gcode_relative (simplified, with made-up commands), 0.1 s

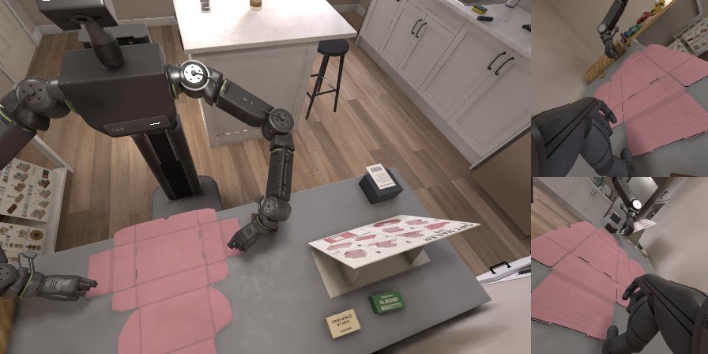R 527 -243 868, 4 14 -99, 28 95 14, 28, tips 13 11 91, 13 67 91, 5 37 62, -8 34 56, -18 33 50. L 530 243 869, 4 -14 -99, -27 95 -14, 28, tips 13 -11 90, 13 -67 92, 5 -37 63, -8 -34 55, -18 -33 50. Base. Camera 787 193 1689, -50 22 -84, 30 95 7

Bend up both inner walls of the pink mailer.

T1 G91 G1 X0.0 Y0.0 Z0.0 A0.0 B0.0 C0.0 S28.5
T2 G91 G1 X0.0 Y0.0 Z0.0 A0.0 B0.0 C0.0 S27.8
